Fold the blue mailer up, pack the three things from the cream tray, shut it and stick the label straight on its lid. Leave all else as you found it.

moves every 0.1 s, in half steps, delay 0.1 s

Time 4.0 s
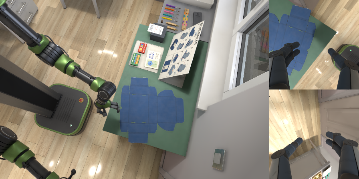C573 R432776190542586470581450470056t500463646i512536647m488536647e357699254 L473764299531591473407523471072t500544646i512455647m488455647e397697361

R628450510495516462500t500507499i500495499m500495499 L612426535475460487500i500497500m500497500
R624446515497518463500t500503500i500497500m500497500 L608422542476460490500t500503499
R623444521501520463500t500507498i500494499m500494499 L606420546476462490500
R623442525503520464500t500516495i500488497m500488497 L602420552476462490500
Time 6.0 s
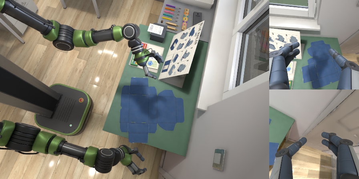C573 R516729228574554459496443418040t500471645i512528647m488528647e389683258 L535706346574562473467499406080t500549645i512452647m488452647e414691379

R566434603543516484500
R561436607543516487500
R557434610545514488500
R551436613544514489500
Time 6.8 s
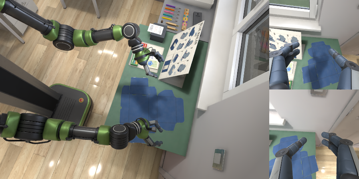C573 R535710262575560473477486404040t500471645i512528647m488528647e401673267 L535706347575561474468499405080t500549645i512452647m488452647e414691379

R515472549520504498500
R506482525
hold
R496496502
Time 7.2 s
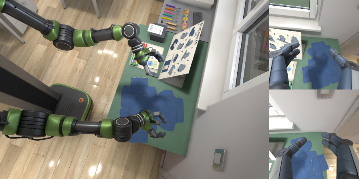C573 R538706271575562478475497403040t500471645i512528647m488528647e404670270 L535706347575561474468499405080t500549645i512452647m488452647e414691379

R496498500501500498500
R496498500
hold
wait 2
R494496499 L496496500
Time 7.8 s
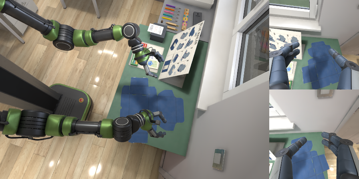C573 R538706271575562478475497403040t500471645i512528647m488528647e404670270 L535706347575561474468499405080t500549645i512452647m488452647e414691379

R492496498 L494494499
hold
hold
hold
L497498498
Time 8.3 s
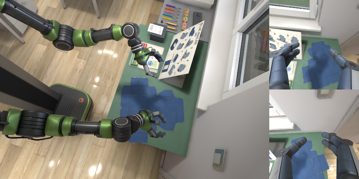C573 R537706271575562478475497403040t500471645i512528647m488528647e404671270 L535705347575561474468499405080t500549645i512452647m488452647e414691379

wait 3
R496502500 L496504500
R496510500e505506499 L496510500e505510499
R496520500e505518499 L496522500e505520499
R496532500e505530499 L498530499e507532500
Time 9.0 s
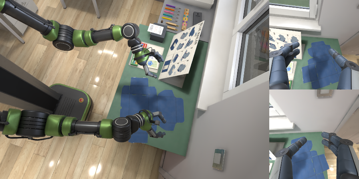C573 R537707271575562478475497403040t500471645i512528647m488528647e404672270 L534707347575561474468499405080t500549645i512452647m488452647e413692379

R497540498e505538499 L498540499e507542500
R497550498e505544499 L498550499e505548499
R497558498e505548499 L497560498e504552500
R497564498e505548499 L497564498e503554499
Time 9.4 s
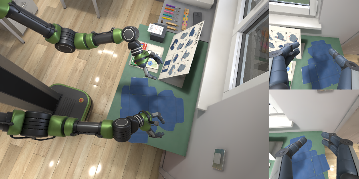C573 R537713271575562478475497403040t500471645i512528647m488528647e404678270 L535713347575561474468499405080t500549645i512452647m488452647e414697379

R496562500e505548499 L497560498e503554499
R496558500e505548499 L498556499e504552500
R496554500e505548499 L497554501e504552500
R497554501e505548499 L497554501e504552500
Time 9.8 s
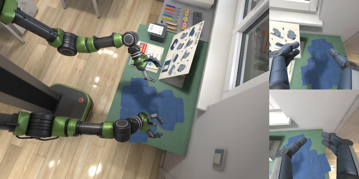C573 R537724271575562478475497403040t500471645i512528647m488528647e404688270 L535724347575561474468499405080t500549645i512452647m488452647e413708379

R497552501e505548499 L497552501e504554500
R497552501e505550499 L497554498e505554499
R497550498e505550499 L497552498e505554499
R497554498e505550499 L497554498e505554499
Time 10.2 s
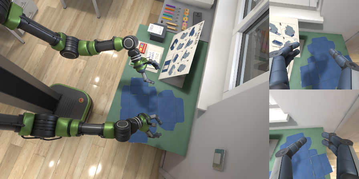C573 R537733271575562478475497403040t500471645i512528647m488528647e404697270 L535733347575561474468499405080t500549645i512452647m488452647e413717379

R497554498e505550499 L498554499e505554499
R496554500e505552499 L498554499e505554499
R496556500e505552499 L497556501e504554500
R496554500e505550499 L496554500e504554500
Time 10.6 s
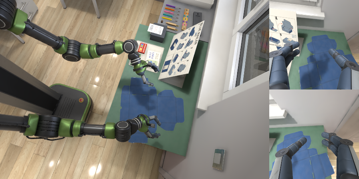C573 R537741271575562478475497403040t500471645i512528647m488528647e404703270 L535741347575561474468499405080t500549645i512452647m488452647e413723379

R496554500e505550499 L496554500e504554500
R497552498e505550499 L497552498e504554500
R497552498e505550499 L498552499e505554499
R497552498e505550499 L498552499e505554499
